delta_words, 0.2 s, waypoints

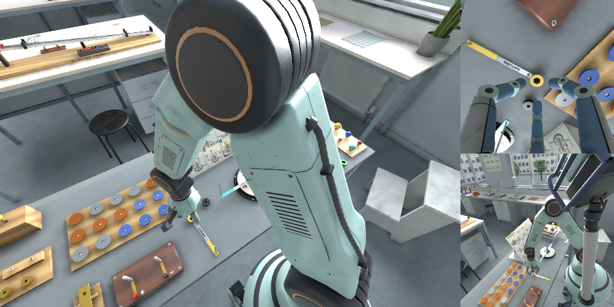R -136 634 254, 0 100 0, -64 0 77, 43, tips 0 -30 147, 26 15 147, -25 15 147. Base. Camera 1541, 0 78 63, 100 0 0

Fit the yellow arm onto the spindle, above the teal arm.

R down 14 cw 1 close 1i500500500m501499500
